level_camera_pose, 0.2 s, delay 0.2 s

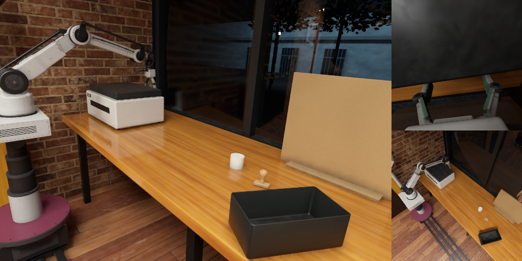R -338 295 1971, 3 100 3, -66 0 75, 112. Base. Camera 519, 1 30 96, 100 -5 0
R415574743503600503434500575112 B500500500

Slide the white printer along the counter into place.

R413573735502600501437501577113
